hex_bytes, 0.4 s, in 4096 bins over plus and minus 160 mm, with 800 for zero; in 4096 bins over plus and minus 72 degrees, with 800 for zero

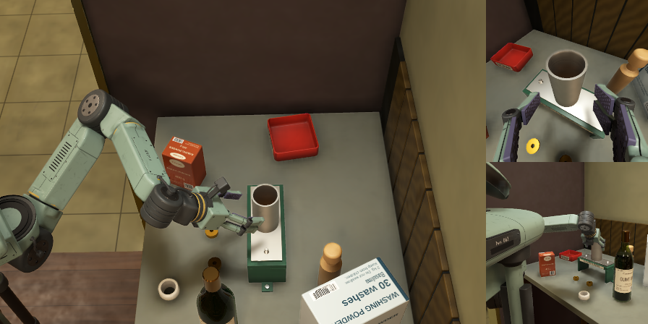R -47 1246 792, 66 65 36, 48 0 -88, 81. Base. Camera 1442, -3 80 60, 100 4 0

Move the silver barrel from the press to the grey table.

807801A068067FB7FE538800800800
